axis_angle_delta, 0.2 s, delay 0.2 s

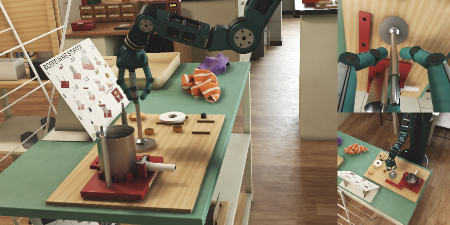R 543 175 177, 0 0 -100, -100 3 0, 23, tips 0 -20 153, 17 10 153, -17 10 153. Base. Camera -261 1348 629, 48 -81 -34, -87 -48 -8

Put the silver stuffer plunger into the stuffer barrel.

position: 0.0 0.0 0.0; rotation: 0.22 -0.98 0.04 0.2; gripper: 0.0; thumb: 0.0 0.8 0.0; index: -0.8 -0.5 0.0; middle: 0.8 -0.5 0.0
base: 0.0 0.0 0.0
